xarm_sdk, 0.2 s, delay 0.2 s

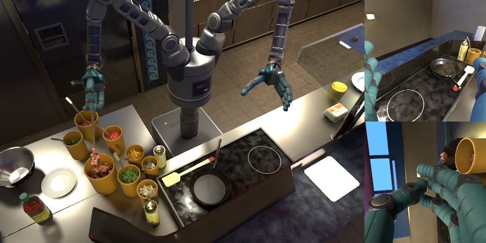R 257 -770 1266, 92 -36 -15, -14 5 -99, 0, tips 0 -8 230, 37 -4 228, 0 16 236, -37 -4 228. L 677 71 1285, 65 -76 -7, -76 -65 2, 202, tips 0 120 232, 37 -117 234, 0 -117 234, -37 -117 234. Camera 1389 -845 2359, -56 31 -77, 49 87 0
right.set_servo_cartesian([256.7, -769.8, 1266.0, -98.7, -0.3, -111.3])
right.set_gripper_position(0)
right.move_thumb(0.0, -8.1, 230.1)
right.move_index(36.8, -3.6, 228.3)
right.move_middle(0.0, 16.4, 235.8)
right.move_ring(-36.8, -3.6, 228.3)
left.set_servo_cartesian([676.6, 70.9, 1285.4, 161.2, -85.6, -30.5])
left.set_gripper_position(850)
left.move_thumb(0.0, 119.6, 231.8)
left.move_index(36.8, -116.9, 234.5)
left.move_middle(0.0, -116.9, 234.5)
left.move_ring(-36.8, -116.9, 234.5)

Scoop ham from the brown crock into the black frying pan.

right.set_servo_cartesian([256.7, -769.7, 1266.2, -98.4, -0.3, -111.3])
right.move_thumb(0.0, 7.2, 222.8)
right.move_index(36.9, -3.7, 228.4)
right.move_middle(0.0, -14.6, 220.8)
right.move_ring(-36.9, -3.7, 228.4)
left.set_servo_cartesian([676.6, 70.9, 1285.4, 160.9, -85.7, -30.2])
